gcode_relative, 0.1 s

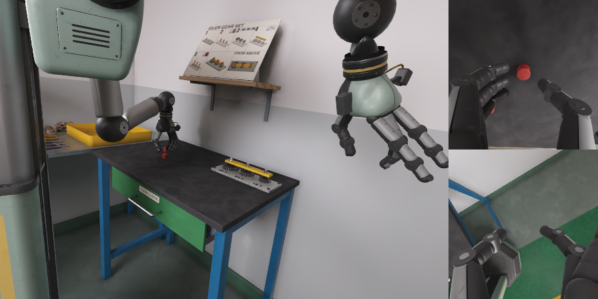R 478 -426 1066, 42 -3 -91, -9 -100 -1, 50, tips 0 -35 145, 23 102 129, 0 33 147, -23 103 129. L 358 437 840, 1 0 -100, -95 -32 -1, 42, tips 0 31 145, 23 -28 146, 0 -29 146, -23 -29 146. Base. Camera 36 -644 1153, 51 82 -25, 86 -49 11

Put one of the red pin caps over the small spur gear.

T1 G91 G1 X0.0 Y0.0 Z0.0 A0.0 B0.0 C0.0 S49.8
T2 G91 G1 X0.0 Y0.0 Z-1.0 A0.0 B0.0 C0.0 S35.3
T2 M100 (thumb) 0.0 -3.0 0.0
T2 M100 (index) 0.0 3.0 0.0
T2 M100 (middle) 0.0 3.0 0.0
T2 M100 (ring) 0.0 3.0 0.0
